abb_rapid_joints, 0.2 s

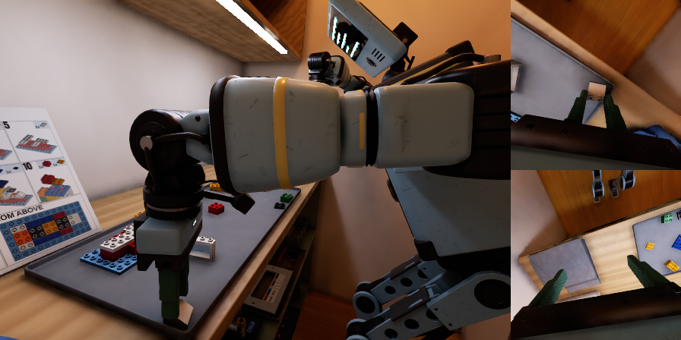R joints 152 46 -90 113 -59 102 -110, 401 -201 1126, -1 0 -100, 0 100 0, 110. L joints 103 100 -82 91 92 -83 17, 334 664 880, -1 1 -100, -45 89 1, 31. Torso joints 385. Camera 115 890 1125, 43 -87 -22, -89 -46 6
T_ROB_R: MoveAbsJ [151.7,46.3,-90.2,113.2,-58.6,102.4,-109.6], vmax, fine, tool0;
T_ROB_R: g_MoveTo 110.0;
T_ROB_L: MoveAbsJ [102.9,100.3,-82.4,91.0,92.2,-82.7,17.4], vmax, fine, tool0;
T_ROB_L: g_MoveTo 30.7;
Set_torso [385.2];

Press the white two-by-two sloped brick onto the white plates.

T_ROB_L: MoveAbsJ [102.5,100.0,-82.8,90.7,92.3,-81.8,17.3], vmax, fine, tool0;
